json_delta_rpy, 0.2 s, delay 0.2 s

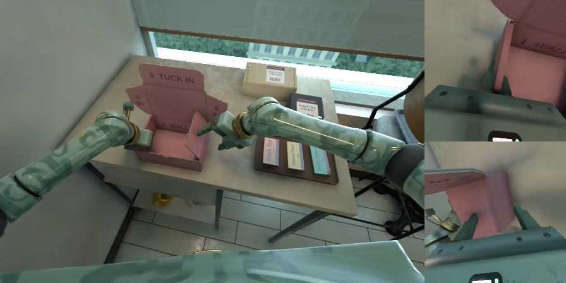R 456 -27 100, 26 61 -74, -20 -72 -67, 79. L 521 198 28, 45 -12 -88, -27 -96 0, 9. Base. Camera 113 -5 582, 57 -4 -82, -7 -100 0

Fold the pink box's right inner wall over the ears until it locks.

{"right": {"position": {"x": 3.0, "y": 12.4, "z": -6.3}, "rotation": {"roll": -5.2, "pitch": 2.3, "yaw": 0.3}, "grip": 0.62}, "left": {"grip": 0.05}}
